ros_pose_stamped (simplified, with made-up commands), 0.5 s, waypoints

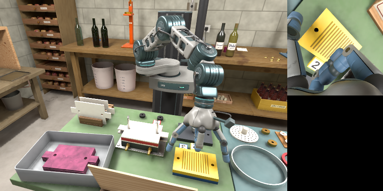R 660 160 62, 34 -1 -94, -3 -100 0, 160, tips 0 -93 157, -23 0 97, 0 91 158, 14 0 130. Base. Camera 1117 77 510, -86 -19 -48, -22 98 1
pose: {position: {x: 0.6597, y: 0.1603, z: 0.0618}, orientation: {x: 0.984, y: -0.013, z: 0.175, w: 0.002}}
gripper: {position: 0.1604}
thumb: {thumb_x: 0.0000, thumb_y: -0.0934, thumb_z: 0.1572}
index: {index_x: -0.0229, index_y: 0.0000, index_z: 0.0971}
middle: {middle_x: 0.0000, middle_y: 0.0915, middle_z: 0.1577}
ring: {ring_x: 0.0144, ring_y: 0.0000, ring_z: 0.1300}
base: {forward: 0.0000, left: 0.0000, turn_left: 0.000}

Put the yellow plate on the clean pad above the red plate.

pose: {position: {x: 0.6601, y: 0.1601, z: 0.0308}, orientation: {x: 0.985, y: -0.014, z: 0.172, w: 0.001}}
thumb: {thumb_x: 0.0000, thumb_y: -0.0938, thumb_z: 0.1573}
index: {index_x: -0.0237, index_y: 0.0000, index_z: 0.0984}
middle: {middle_x: 0.0000, middle_y: 0.0921, middle_z: 0.1570}
ring: {ring_x: 0.0167, ring_y: 0.0000, ring_z: 0.1277}
